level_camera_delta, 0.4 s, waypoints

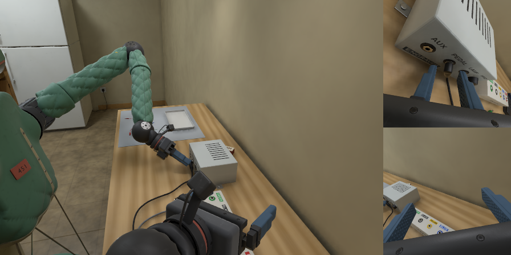R 79 295 314, 63 21 75, 77 -14 -62, 110. L -18 523 769, 82 51 -25, 18 -64 -74, 35. Camera 570, 0 44 90, 100 0 0

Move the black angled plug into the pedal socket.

R500500500500500500500 L456460515500500500526
